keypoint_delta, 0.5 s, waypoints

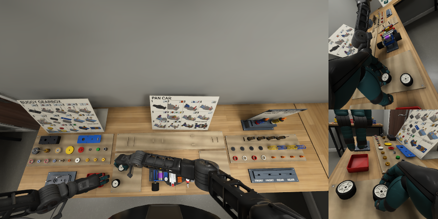R -283 867 -74, -23 86 -45, -90 -1 44, 38, tips 15 19 124, 24 72 125, 6 72 125, -10 40 63. L -355 753 -136, 0 100 0, -94 0 -34, 58, tips 15 -10 124, 24 -83 125, 6 -83 125, -10 -40 66. Base. Head 0 69. Camera 887, 0 93 36, 100 0 0

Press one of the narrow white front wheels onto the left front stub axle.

R500500500486500507514500493t501522495i499488498m500489497r500501495 L500500500504500502496500498t500500500i500500500m500500500r500500499 E499500
